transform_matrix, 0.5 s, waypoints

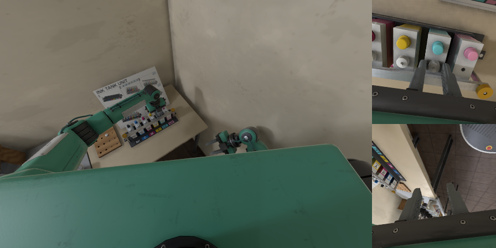R 315 -160 184, 4 67 -74, -82 -40 -41, 44. L 622 129 104, 0 0 -100, 47 -88 0, 26. Base. Head -6 61. Camera 120 -7 825, 49 -5 -87, -11 -99 0
right matrix: 0.571 -0.820 0.042 0.315 -0.624 -0.401 0.671 -0.160 -0.533 -0.409 -0.740 0.184; gripper: 0.044
left matrix: 0.881 0.474 0.003 0.622 0.474 -0.881 0.003 0.129 0.004 -0.001 -1.000 0.104; gripper: 0.026
base: 0.000 0.000 0.000
head: -0.106 1.058

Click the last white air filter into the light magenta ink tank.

right matrix: 0.571 -0.820 0.042 0.316 -0.625 -0.401 0.670 -0.160 -0.533 -0.409 -0.741 0.184
left matrix: 0.881 0.473 -0.004 0.623 0.473 -0.881 -0.002 0.134 -0.004 0.000 -1.000 0.134
head: -0.104 1.058
